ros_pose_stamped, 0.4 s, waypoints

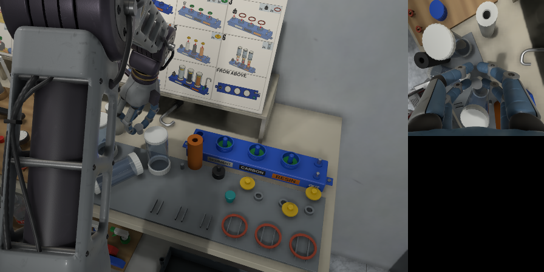R 857 203 118, -7 26 -96, 92 -36 -17, 5, tips 18 -11 145, 18 10 145, -18 17 147, -18 -17 147. Camera 287 -162 748, 66 21 -72, 32 -95 2
pose: {position: {x: 0.8574, y: 0.2034, z: 0.1179}, orientation: {x: -0.823, y: -0.552, z: -0.043, w: 0.130}}
gripper: {position: 0.0051}
thumb: {thumb_x: 0.0184, thumb_y: -0.0114, thumb_z: 0.1449}
index: {index_x: 0.0184, index_y: 0.0096, index_z: 0.1446}
middle: {middle_x: -0.0184, middle_y: 0.0169, middle_z: 0.1467}
ring: {ring_x: -0.0184, ring_y: -0.0174, ring_z: 0.1466}

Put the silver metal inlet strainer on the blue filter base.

pose: {position: {x: 0.8945, y: 0.1413, z: 0.1492}, orientation: {x: -0.904, y: -0.407, z: -0.061, w: 0.118}}
gripper: {position: 0.0050}
thumb: {thumb_x: 0.0184, thumb_y: -0.0114, thumb_z: 0.1444}
index: {index_x: 0.0184, index_y: 0.0092, index_z: 0.1444}
middle: {middle_x: -0.0184, middle_y: 0.0091, middle_z: 0.1442}
ring: {ring_x: -0.0184, ring_y: -0.0093, ring_z: 0.1440}
